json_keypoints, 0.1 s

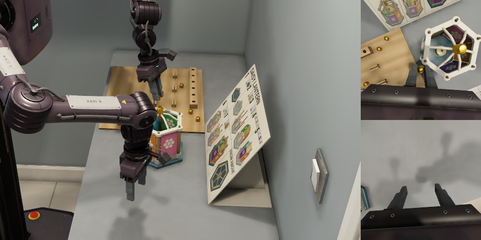R 481 -231 96, -1 0 -100, -19 -98 0, 64. L 456 161 168, 25 -8 -96, -32 -95 0, 15. Base. Camera 768 -1345 1123, -13 82 -57, 98 18 4
{"right": {"points": [482.3, -231.4, 215.5, 489.5, -190.1, 95.5, 473.3, -272.1, 95.5]}, "left": {"points": [425.8, 170.5, 283.5, 450.3, 144.2, 167.6, 461.5, 177.7, 167.8]}, "base": [0.0, 0.0, 0.000]}

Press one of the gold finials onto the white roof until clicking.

{"right": {"points": [482.1, -231.6, 215.4, 489.3, -190.2, 95.5, 473.1, -272.1, 95.3]}, "left": {"points": [435.6, 127.7, 313.8, 462.6, 108.9, 198.0, 468.6, 128.0, 198.0]}, "base": [0.0, 0.1, 0.000]}
